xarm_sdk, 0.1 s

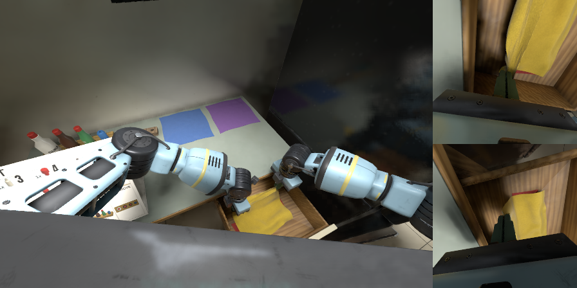R 451 -230 772, 0 -1 -100, -88 -48 0, 2. L 354 -47 747, -2 0 -100, -88 -47 2, 2. Base. Head 5 50. Camera 130 7 1406, 64 6 -77, 9 -100 0
right.set_servo_cartesian([451.5, -230.1, 772.0, 179.8, -0.4, -61.5])
right.set_gripper_position(14)
left.set_servo_cartesian([354.2, -46.9, 747.1, 179.1, 0.2, -61.7])
left.set_gripper_position(13)
base.move(0.0, 0.0, 0.0)
head.move(5.1, 50.0)

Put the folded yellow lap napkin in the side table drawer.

right.set_servo_cartesian([448.7, -232.3, 771.5, 179.8, -0.4, -61.5])
right.set_gripper_position(0)
left.set_servo_cartesian([352.4, -48.6, 747.1, 179.1, 0.2, -61.6])
left.set_gripper_position(0)
